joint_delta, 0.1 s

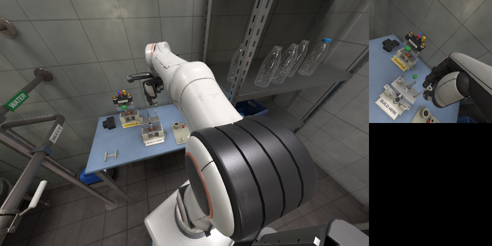R joints 20 -14 110 -7 55 -28, 537 -129 1070, 0 0 -100, 98 -19 0, 5, tips 21 53 176, 35 77 178, 8 80 178, -14 61 80, -31 60 72. Torso joints 391. Base. Camera 3 103 1461, 54 -46 -70, -65 -76 0

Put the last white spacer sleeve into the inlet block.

R498501507502491504495t502512496i497493497m500496498r500500500l501500500 B500500500
